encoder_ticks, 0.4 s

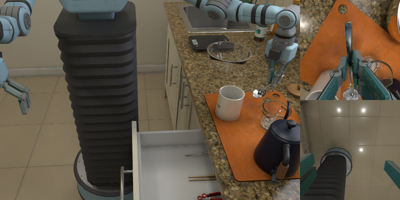R joints 70 0 45 0 -115 0, 553 -212 358, 0 0 -100, 0 -100 0, 120. L joints 47 57 39 32 -98 -96, 348 641 288, 0 7 -100, 81 58 4, 9. Torso joints 487. Camera 1135 143 829, -79 6 -61, 7 100 1
2842,2048,2565,2048,737,2048,120,2586,2691,2495,2413,938,957,9,487

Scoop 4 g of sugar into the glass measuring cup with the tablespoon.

2842,2048,2563,2048,738,2048,120,2641,2685,2408,2335,981,1064,0,487
